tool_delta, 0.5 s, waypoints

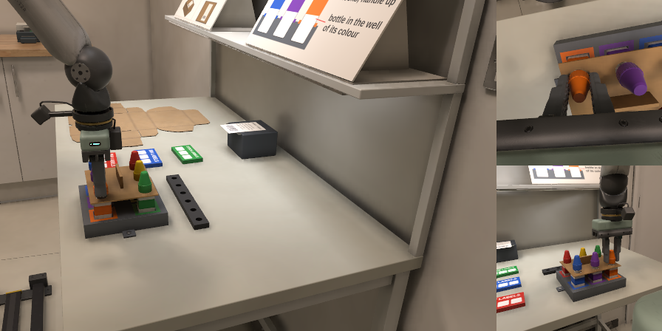R -266 373 749, 0 100 0, -30 0 95, 25. Base. Camera 465, 2 39 92, 100 -5 0

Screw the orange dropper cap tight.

R500500500500500500512
